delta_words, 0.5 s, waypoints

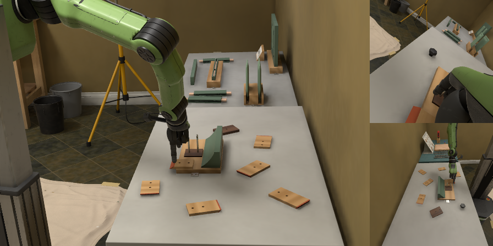R -63 706 1531, 0 100 0, 12 0 99, 69, tips 15 -11 123, 16 102 125, 6 44 76, -10 40 66. Base. Camera 771, -2 37 93, 100 5 0

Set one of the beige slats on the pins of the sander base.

R left 6 down 2 near 2 close 21t500516501i500489500m500500498r500501499 B500500501
